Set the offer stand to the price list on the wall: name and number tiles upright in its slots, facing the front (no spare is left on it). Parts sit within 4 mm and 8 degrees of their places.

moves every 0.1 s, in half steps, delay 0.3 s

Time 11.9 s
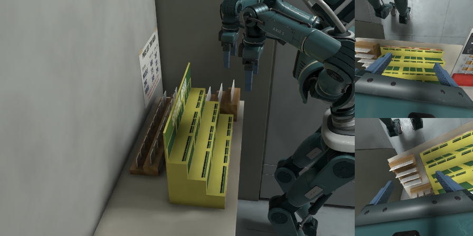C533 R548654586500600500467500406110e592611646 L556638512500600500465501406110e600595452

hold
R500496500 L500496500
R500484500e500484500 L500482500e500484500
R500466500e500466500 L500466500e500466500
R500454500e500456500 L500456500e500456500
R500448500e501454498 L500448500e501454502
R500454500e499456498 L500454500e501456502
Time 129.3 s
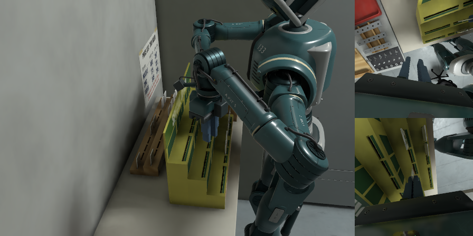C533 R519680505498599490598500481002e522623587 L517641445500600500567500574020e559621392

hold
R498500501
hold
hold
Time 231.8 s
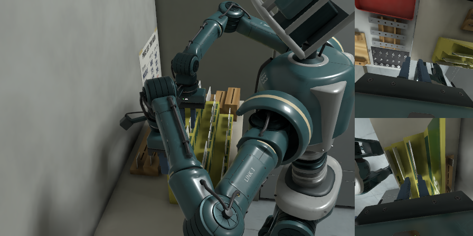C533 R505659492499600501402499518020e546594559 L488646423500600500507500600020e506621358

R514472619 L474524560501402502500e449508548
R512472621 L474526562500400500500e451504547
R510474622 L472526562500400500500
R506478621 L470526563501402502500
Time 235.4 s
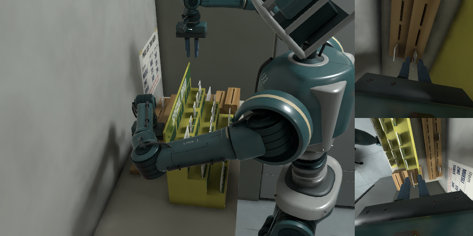C533 R509641576500600500402500518020e583598590 L469706508500600501598500480020e477649433

L500500500500500500500
hold
hold
hold
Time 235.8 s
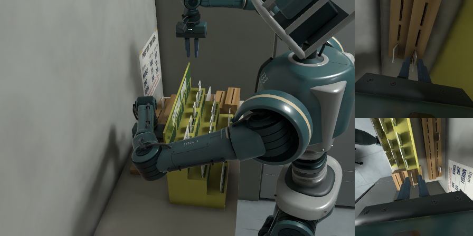C533 R509641576500600500402500518020e583598590 L469707508500600501598500481020e477650433

hold
hold
hold
hold
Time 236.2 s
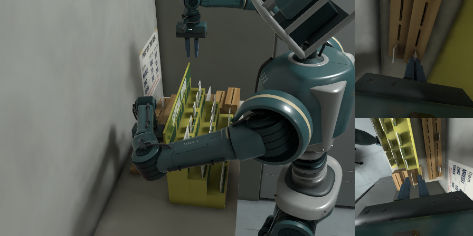C533 R509641576500600500402500518020e583598591 L469707508500600501598500481002e477650433

L500498500
L500484500
L500464500500502500500
L500440500500514500500e489466499
L500418500499532498500
L499398502498550499500
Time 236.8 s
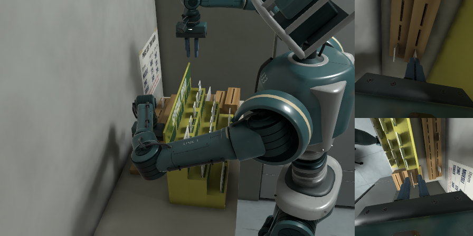C533 R509641576500600500402500518020e583598591 L469703508500600501598500480002e477648433

L503386503498562501500
L510378505500566500500
L515376502499566498500e492424509
Re500502500 L523376502499566498500e495396506
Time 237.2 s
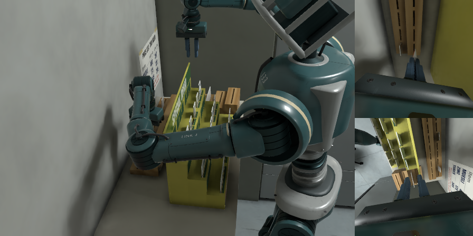C533 R509641576500600500402500518020e583598591 L469681509500600501585501447002e474637434

L529376500500566500500e501390504
L535380498500566500500e511390501
L543388498499568498500e518394499
L555408495499568498500e519418501
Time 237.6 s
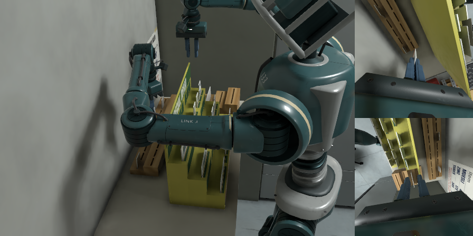C533 R509641576500600500402500518020e583598591 L474654509500600501548501413002e473617435

L567432493500568500500e518436499
L579464492502568499500e512464499
L585492490502566499500e504490501
L585520490502566499500e497510503
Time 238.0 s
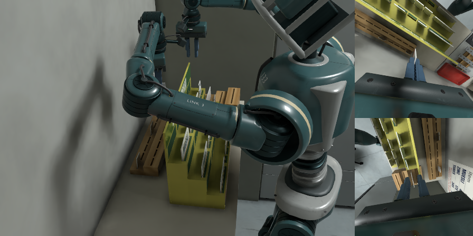C533 R509641576500600500402500518020e583598591 L486634507500600500498500400002e477597435

L585544490504568499500e493522506
L579566492504568499500
L571584494504568501500
L567594493504568501500
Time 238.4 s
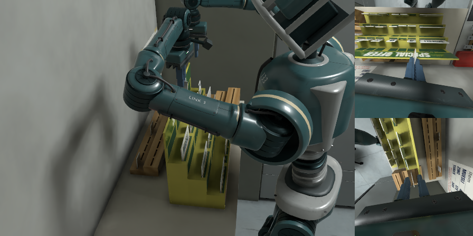C533 R509641576500600500402500518020e583598591 L505637505500600502448502414002e477598435

L567600493505566503500
L565602494507566502500
L561600495505568503500e498568528
L557600494506568505500e503570530
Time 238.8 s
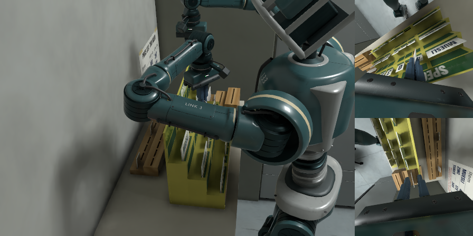C533 R509641576500600500402500518020e583598591 L520657503501600505412503452002e475610440

Re500498500 L549600496506564505500e505562526
L534598496505552503500
L520594496503536503500
L510574497502518501500
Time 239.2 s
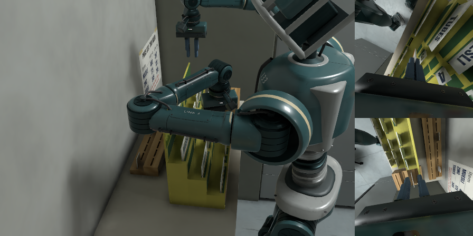C533 R509641576500600500402500518020e583598591 L532680502502600509400502501002e476624447

L502552499
L500530500500500500500
L500512500
L500504500
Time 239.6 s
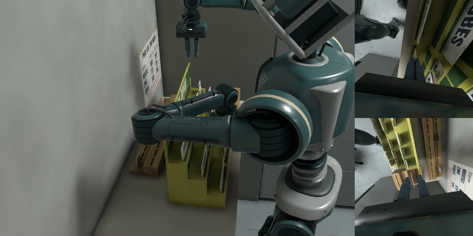C533 R509641576500600500402500518020e583598591 L535696502503599511402501518002e477634448

hold
hold
hold
L498500501
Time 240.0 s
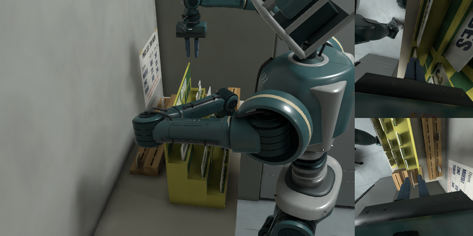C533 R509641576500600500402500518020e583598590 L535698502502599510402501518002e477635448

L498502499500502500500
L497504497
L499506498
L499506498
L499504498
L499506498
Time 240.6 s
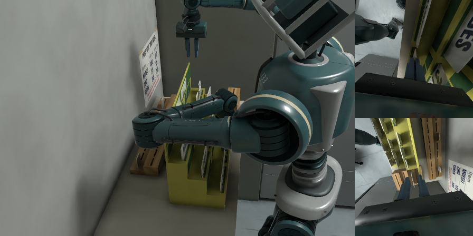C533 R509641576500600500402500518020e583598591 L535699501503599510402501519002e477635447

L500508500496500501500
L501508502492500502500
L501508504490500503500
L501508504490500503500
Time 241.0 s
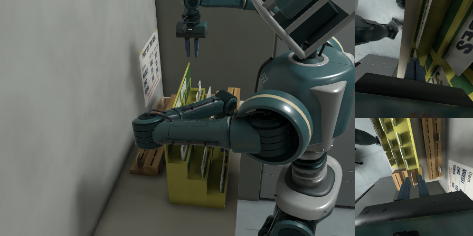C533 R509641576500600500402500518020e583598591 L535700501503599510402501519002e477636447

L501508504490500503500
L501510504492500502500
L501510502
L500510500
